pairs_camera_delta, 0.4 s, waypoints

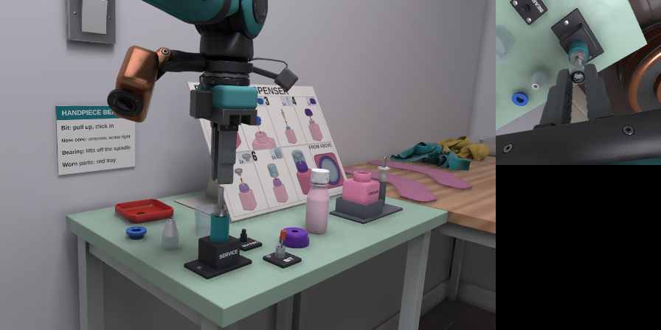R -36 12 617, -5 98 19, 40 20 -90, 15. Camera 267, 5 -98 -19

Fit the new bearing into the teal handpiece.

position x=-2 y=+23 z=+4 grip=-15
